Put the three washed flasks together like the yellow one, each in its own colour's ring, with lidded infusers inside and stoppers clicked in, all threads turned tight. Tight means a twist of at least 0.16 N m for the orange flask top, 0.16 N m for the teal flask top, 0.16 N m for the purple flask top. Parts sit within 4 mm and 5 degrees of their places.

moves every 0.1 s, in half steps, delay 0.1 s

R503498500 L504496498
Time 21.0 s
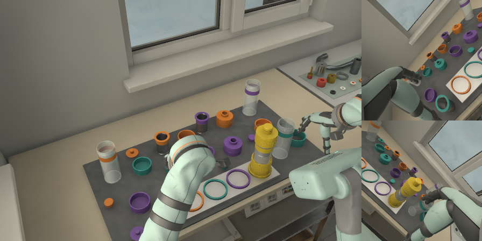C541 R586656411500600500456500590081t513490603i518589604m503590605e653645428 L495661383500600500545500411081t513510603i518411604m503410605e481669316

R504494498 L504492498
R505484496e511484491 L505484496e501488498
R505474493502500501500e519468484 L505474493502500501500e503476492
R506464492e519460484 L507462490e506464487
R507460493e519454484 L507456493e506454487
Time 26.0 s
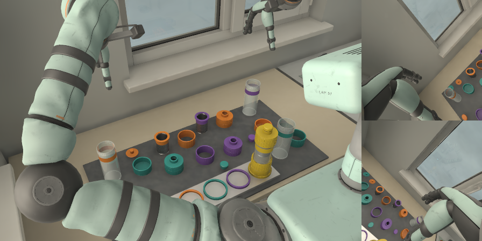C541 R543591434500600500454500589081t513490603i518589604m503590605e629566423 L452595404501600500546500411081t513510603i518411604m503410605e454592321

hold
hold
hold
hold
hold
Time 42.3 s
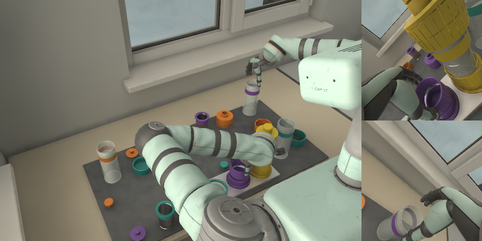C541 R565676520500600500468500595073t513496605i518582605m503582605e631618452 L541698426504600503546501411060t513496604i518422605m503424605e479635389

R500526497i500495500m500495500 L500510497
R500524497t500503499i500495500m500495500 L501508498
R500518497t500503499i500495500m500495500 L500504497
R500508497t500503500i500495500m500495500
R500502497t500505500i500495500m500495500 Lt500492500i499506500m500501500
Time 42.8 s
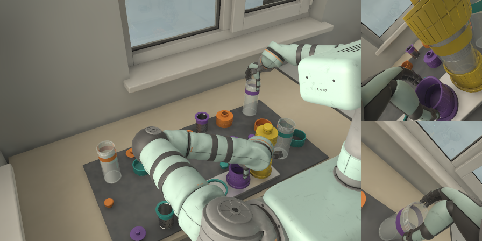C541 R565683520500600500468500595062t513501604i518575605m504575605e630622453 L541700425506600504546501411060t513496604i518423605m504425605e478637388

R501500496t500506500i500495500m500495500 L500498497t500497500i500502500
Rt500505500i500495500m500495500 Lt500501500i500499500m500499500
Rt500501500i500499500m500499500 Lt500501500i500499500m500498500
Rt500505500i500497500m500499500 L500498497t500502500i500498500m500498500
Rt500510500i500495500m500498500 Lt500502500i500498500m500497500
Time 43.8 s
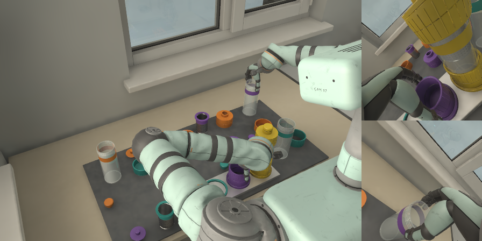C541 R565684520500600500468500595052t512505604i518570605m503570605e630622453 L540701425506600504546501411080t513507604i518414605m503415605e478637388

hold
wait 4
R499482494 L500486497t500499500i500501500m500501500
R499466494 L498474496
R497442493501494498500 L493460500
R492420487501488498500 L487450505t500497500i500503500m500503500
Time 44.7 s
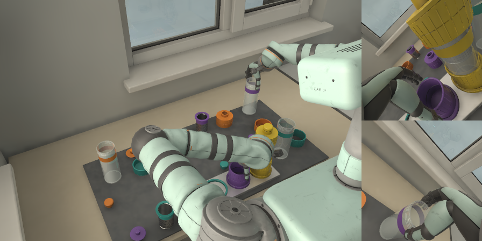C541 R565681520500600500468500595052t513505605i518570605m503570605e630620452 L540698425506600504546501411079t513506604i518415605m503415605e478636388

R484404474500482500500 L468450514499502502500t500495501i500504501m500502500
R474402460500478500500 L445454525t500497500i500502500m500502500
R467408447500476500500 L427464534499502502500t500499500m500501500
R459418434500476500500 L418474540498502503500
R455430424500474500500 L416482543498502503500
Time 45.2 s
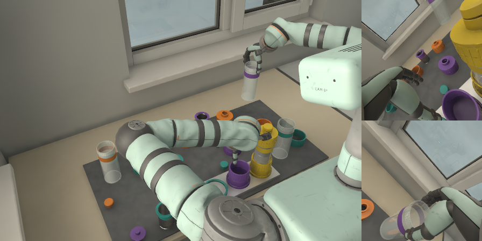C541 R560658512500600500452500588052t513505605i518570605m503570605e633609450 L529687432505600503545501411072t513503605i518419605m503418605e469628382

R455440419498472499500 L414488545500502503500
R455448412498472499500 L413496544500502503500
R457458406500472500500 L414500542499502504500
R460466401499472502500 L416504543499502504500
R462474397497470500500 L418508543
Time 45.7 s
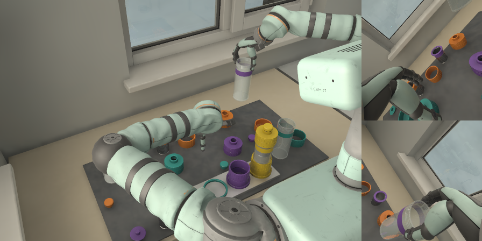C541 R548643490500600501431500573052t513505605i518570605m503570605e634600447 L505685444502600501543500410072t513503605i518418605m503418605e459628372

R465482397498470499500 L425510537500502503500
R469490395498472499500 L436512531
R476498392497472500500 L457508523
R483506390499474502500 L476504513
R493518392499474502500 L490500503
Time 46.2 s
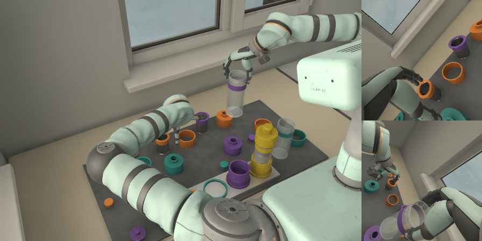C541 R539639462501600501414500551052t513505605i518570605m503570605e633597446 L486688454501600500542500409072t513503605i518418605m503418605e457632369

R501530395497474500500
R510542399498476499500
R516552408498480499500
R516560426497488500500 L501498498
R513564443497494500500
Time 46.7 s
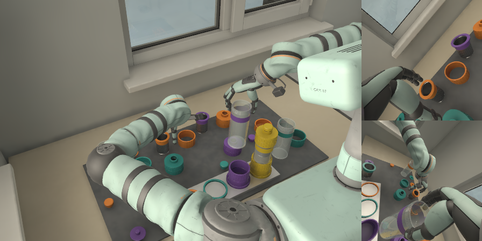C541 R540649434500600501405500531052t513505605i518570605m503570605e633599447 L485688455500600501542500409072t513503605i518418605m503418605e457632369

R508550464
R504530481
R501512491
hold
R502498497
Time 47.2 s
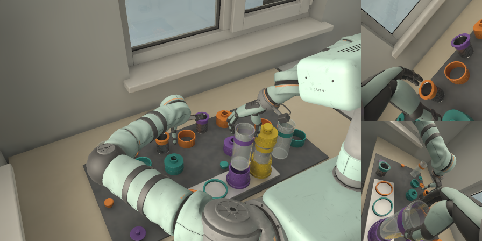C541 R541661426500600500404500529052t513505605i518570605m503570605e631604449 L485689455500600501542500409072t513503605i518418605m503418605e457632369

hold
hold
hold
L503498500
R500498500
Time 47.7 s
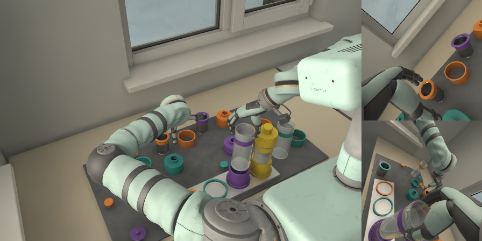C541 R542661426500600500404500529052t513505605i518570605m503570605e631604449 L485688455500600501542500409072t513503605i518418605m503418605e457632369

hold
hold
R502496497
hold
L506496502499502502500
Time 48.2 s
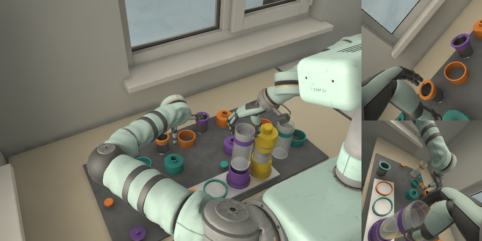C541 R541661426500600500404500529052t513505605i518570605m503570605e631604449 L485689455500600501542500409072t513503605i518418605m503418605e457632369

R501500498 L512496511
R501502498 L525496527500506500500
R501502498 L540496548500510500500
R501506498500500497500 L553498564500514500500
R501512498i499493500m501496500 L561500573500518500500
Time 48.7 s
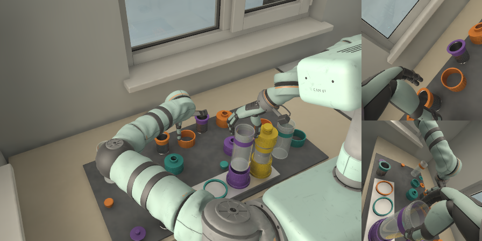C541 R541662426500600500404500529052t513505605i518570605m503570605e631604449 L490688462500600500537500407072t513503605i518418605m503418605e462633376

R501520498500500500500 L565502578503520500500
R502528497 L567506579503520500500
R502532497 L562508576502518501500
R502534497 L556510566502516501500
R500534497 L545510551503512500500
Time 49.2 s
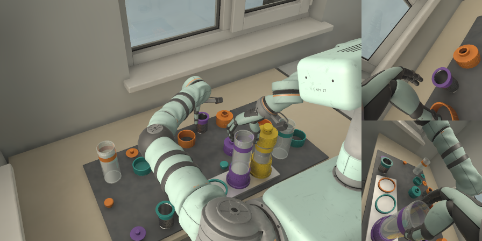C541 R542669426501600500404501529052t513505605i518570605m504570605e629608451 L507691483500600499521499402072t513503605i518418605m503418605e485637392

R500534497 L529508532
R500530497 L514504515503504500500
R499522494
R499512494 L500496497502500501500
R500506497
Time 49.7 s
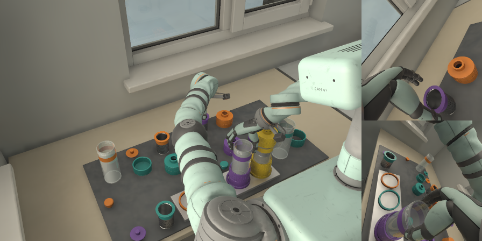C541 R542678426501600500404501529052t513505605i518570605m504570605e628615452 L514693492501600499514499401072t513503605i518418605m503418605e502639397

R500502497
hold
Rt500505500i499497500m500498500
Rt499500500i500499500m500499500
Rt500499500i500501500m500501500
Rt500499500i500502500m500502500
R500492497t500498500i500503500m500503500
R500482497t500497500i500503500m500503500
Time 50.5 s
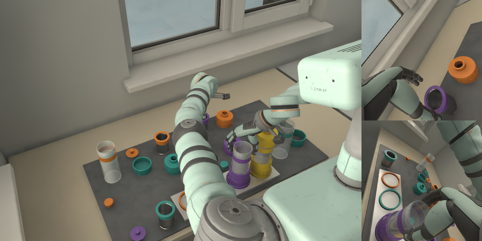C541 R542680426501600500404501529056t513503604i518571605m504571606e628616452 L514693493500600500514500401072t513503605i518418605m503418605e502639397

R501462498500504500500t500492500i500509500m500510500
R503440500500508500500t500495500
R508428506500512500500t500498500i500505500m500505500
R521424519502518501500t500495500i500507500m500507500
R536432533500522500500
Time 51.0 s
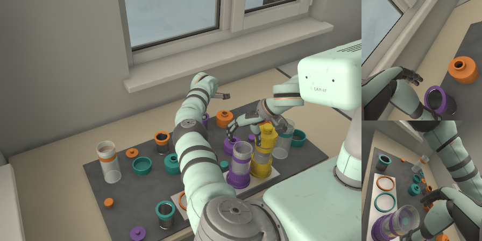C541 R543668427501600500406501534071t513497605i518580605m504581606e630608450 L514693493500600500514500401072t513503605i518418605m503418605e502639397

R550442547500526500500
R559458559500530500500
R564474565501530498500
R565490568501530498500
R564504569501532498500 L499496494
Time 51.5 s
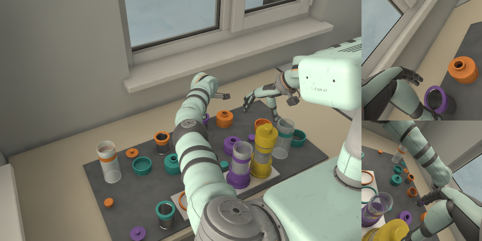C541 R557655442500600499418500557081t513492604i518586605m504586606e649601444 L514693493500600500514500401072t513503605i518418605m503418605e502639397

R561520570503530500500
R556534566503528500500
R550546555500522500500
R537552541500514500500
R523548526501508498500
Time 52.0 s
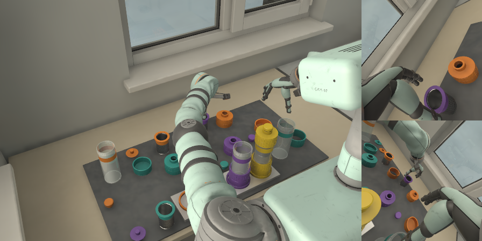C541 R573662461500600499435500576081t513492604i518585605m504586606e662605438 L514693492500600500514500401072t513503605i518418605m503418605e502639397

R510534510
R502518501
R500504497
hold
hold
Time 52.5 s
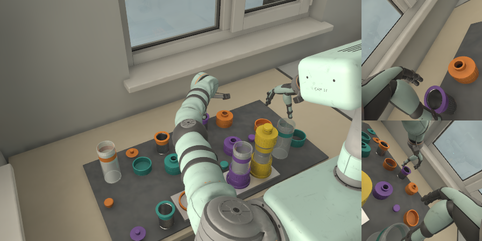C541 R577671465500600500438500578081t513492604i518585605m504586606e663609438 L514693493500600500514500401072t513503605i518418605m503418605e502639397

hold
hold
L499496494
R497496498e493494503 L499496492
hold
R498496496 L497496493
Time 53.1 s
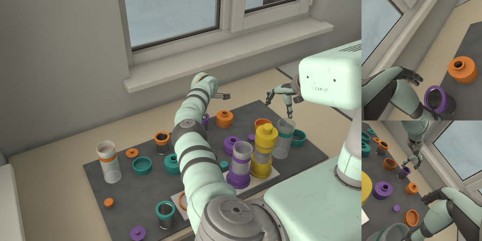C541 R577671465500600500438500579081t513492604i518585605m504586606e663608438 L514693492500600500514500401072t513503605i518418605m503418605e501639397

hold
hold
L500502497
L500512500
L501520498
L501524496t500498500i500504500m500503500
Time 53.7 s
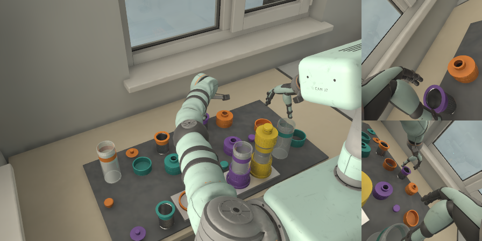C541 R577671465500600500438500579081t513492604i518585605m504586606e663608438 L514695493500600500514500401072t513503605i518418605m503418605e503640397

L499520494t500495500i500506500m500505500
L499512494i500506500m500505500
L499506494t500496500i500506500m500505500
L499502494t500496500i500506500m500505500
Lt500496500i500506500m500505500
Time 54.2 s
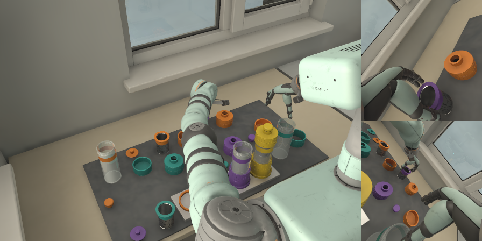C541 R576671465500600500438500578081t513492604i518585605m504586606e663608438 L514700493500600500514500401061t513498605i518425605m503423605e508642397

L500496493t500496500i500506500m500505500
Lt500496500i500506500m500505500
Lt500501500i500501500m500505500
Lm500505500
Lm500505500
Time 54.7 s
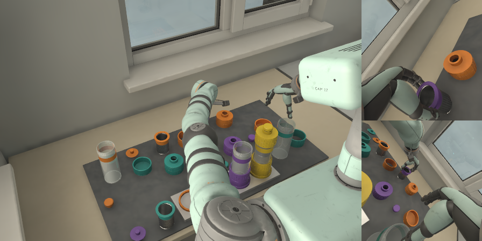C541 R577671465500600500438500578081t513492604i518585605m504586606e663608438 L514701493500600500514500401053t513496605i518431605m504431605e508643397

Lt500495500i500502500m500499500
Lt500490500i500505500m500500499
Lt500486500i500508500m500501500
Lt501486499i499509499m500504499
Lm500505499
Lt501486499i499511499m500506499
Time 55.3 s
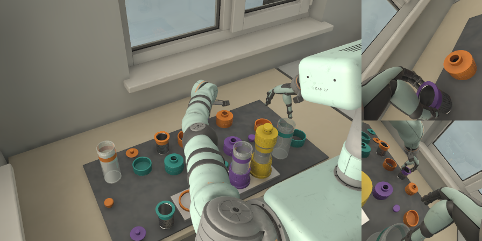C541 R577671465500600500438500578081t513492604i518585605m504586606e663608438 L514700493500600500514500401050t513494605i518431605m503432605e508643397

hold
hold
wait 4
L500484493t500487499i500509499m500504499
L499470492
L500450490t500488500
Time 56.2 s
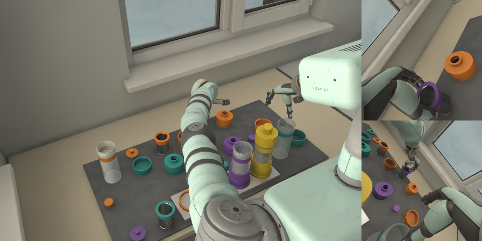C541 R577671465500600500438500578081t513492604i518585605m504586606e663608438 L514699493500600500514500401050t513494604i518432605m503432605e507642397

L502430487501498498500i500508500m501503500e458464497
L508416474501494498500t500489500e446452494
L513412460500492500500
L518414447500492500500i499507499
L524420439500492500500
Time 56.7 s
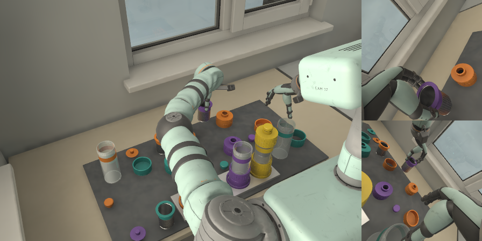C541 R577671465500600500438500578081t513492604i518585605m504586606e663608438 L516679487500600501519501402050t512495605i518432606m504432605e493632395

L527428431498492499500t501489500
L529436425498492499500
L531442422498492499500e473448483
L533448418497492500500
L534452414497492500500
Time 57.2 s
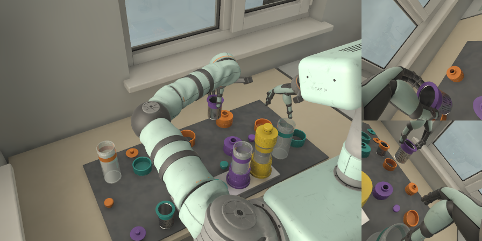C541 R577671465500600500438500578081t513492604i518585605m504586606e663608438 L524662468500600501527501404050t512495605i518432605m504432605e480619389

L535458412498490499500
L536464411498490499500
L537470409497492500500
L536478408497492500500
L537486409498492499500
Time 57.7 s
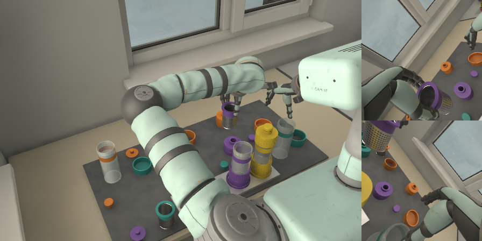C541 R577671465500600500438500578081t513492604i518585605m504586606e663608438 L534653444500600501534502406050t513495605i518432605m504432605e477604384

L533496418498494499500
L528508429497494500500
L519514452
L511514474497498498500
L504506488
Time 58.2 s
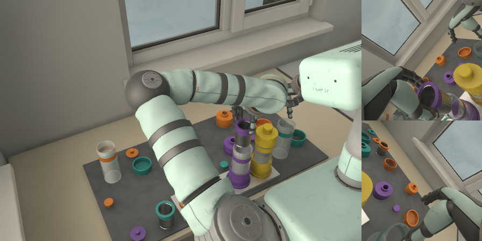C541 R577671465500600500438500578081t513492604i518585605m504586606e663608438 L541654426500600501539501408050t513495605i518432605m504432605e481594382

hold
hold
hold
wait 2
L500498500
hold
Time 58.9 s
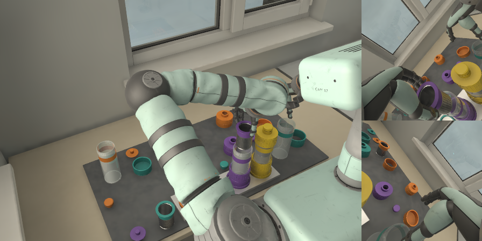C541 R577671465500600500438500578081t513492604i518585605m504586606e663608438 L542655426501600500539500408050t513495605i518432605m504432605e481594382

L498498499
hold
hold
hold
L500502500
L500508503
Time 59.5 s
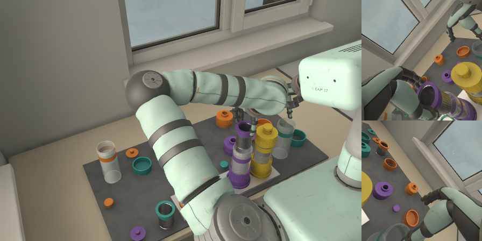C541 R577671465500600500438500578081t513492604i518585605m504586606e663608438 L542655426501600500539500408050t513495605i518432605m504432605e481594382

L500514500
L500520497
L500528497t502489499m500503499e495528511
L500534497
L498538496
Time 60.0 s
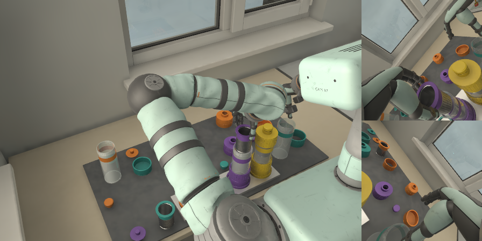C541 R577671465500600500438500578081t513492604i518585605m504586606e663608438 L542661427501600500539500408050t513495605i518432605m504432605e481598385

L498540496
L500540497
L500538497
L500530497
L500518497t499490500m500503500
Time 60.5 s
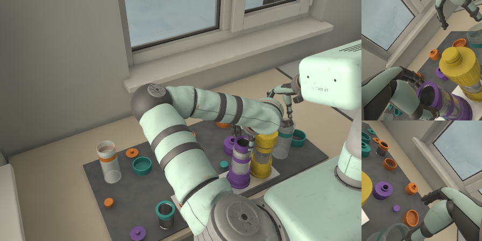C541 R577671465500600500438500578081t513492604i518585605m504586606e663608438 L542672427501600500539500408050t514495604i518431605m504432605e482606388

L500510497
L498506496
hold
Lt500492500i500505500m500502500
L500502497t500497500i500502500m500501500
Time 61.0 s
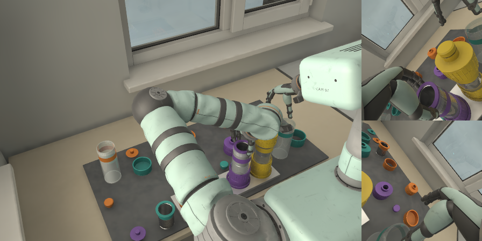C541 R577671465500600500438500578081t513492604i518585605m504586606e663608438 L542675427501600500539500408051t513495604i518432605m503432605e482608388

Lt500501500i500499500m500499500
Lt500501500i500499500
L500498497t500502500i500498500m500498500
L500486497t500502500i500498500m500497500
L498472496t500505500i500493500m500492500
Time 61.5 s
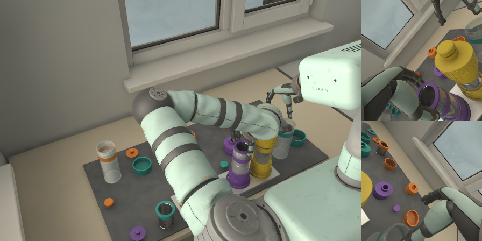C541 R577671465500600500438500578081t513492604i518585605m504586606e663608438 L542676427501600500539500408055t513497604i518430605m503431605e482608388

L488460489500506500500t500506500i500490500m500489500
L473454479500512500500t500495500i500504500m500504500
L448460463500516500500t500487500i500511500m500512500e433496450
L426470452500520500500i500510500m500512500
L413484446500522500500t500488500i500510500m500511500
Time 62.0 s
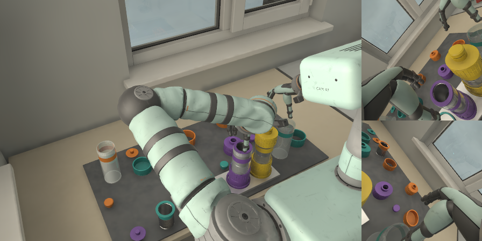C541 R577671465500600500438500578081t513492604i518585605m504586606e663608438 L536666423501600500532500405054t513496604i518429606m503429606e473604381

L411494442500524500500t500490500i500505500m500505500
L427500451499522502500t500497500i500506500m500505500
L443504462499518502500t500497500
Re496500502 L454506468497516500500t500501500m500501500e454548423
L464506472499516502500t500495499i500504499m500502499e460618440
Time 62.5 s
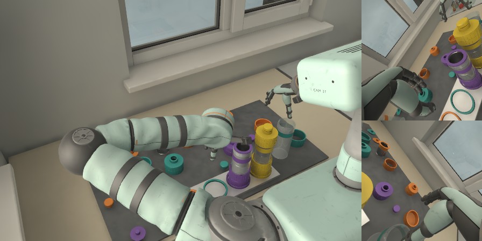C541 R576671464500600500438500578081t513492604i518585605m504586606e663608438 L515665410501600500512500401032t513484604i518439606m503440606e451610355

L467506477500512500500t500497500i500501500m500501500e480694459
L467506481500508500500i500502500m500501500e508710471
L464506482500506500500i500499500m500499500e533682474
L469506481500506500500e547648479
L473508479500506500500e548618480
